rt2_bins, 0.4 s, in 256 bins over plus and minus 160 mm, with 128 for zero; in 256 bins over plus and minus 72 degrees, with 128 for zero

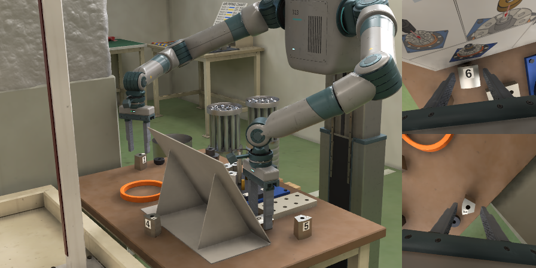R 629 -368 79, 0 0 -100, 52 -85 0, 60. L 594 319 34, 0 0 -100, -17 -99 0, 72. Base. Camera 1532 1497 725, -51 -81 -28, -84 54 -3

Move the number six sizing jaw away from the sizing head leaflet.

0 128 128 128 128 128 128 136 128 128 128 128 128 128 223 128 128 128
